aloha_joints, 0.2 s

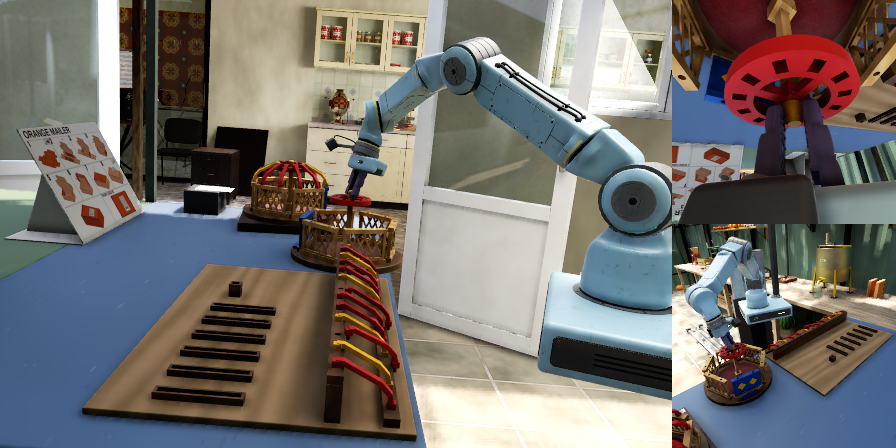R joints 19 55 -21 66 19 78 52, 666 -258 171, 20 29 -94, -82 57 0, 14. Torso joints 573. Base. Camera 188 1093 393, 35 -91 -21, -93 -37 7
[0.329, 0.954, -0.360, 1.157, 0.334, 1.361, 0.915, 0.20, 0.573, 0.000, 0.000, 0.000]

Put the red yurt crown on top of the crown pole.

[0.329, 0.963, -0.358, 1.161, 0.342, 1.347, 0.914, 0.00, 0.573, 0.000, 0.000, 0.000]
